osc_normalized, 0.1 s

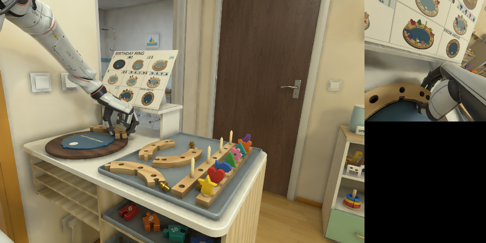R 692 310 47, 8 10 -99, 83 -55 2, 42, tips 22 36 176, 34 99 178, 9 100 177, -14 61 79, -31 59 72. Base. Camera 53 -385 326, 84 49 -24, 51 -86 4

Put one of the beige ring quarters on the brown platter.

[0.000, 0.000, 0.000, 0.000, 0.000, 0.000, 0.56, -0.006, -0.069, 0.016, 0.003, 0.038, 0.007, 0.003, 0.035, 0.007, 0.000, 0.000, 0.000, 0.000, 0.000, 0.000, 0.000, 0.000, 0.000]
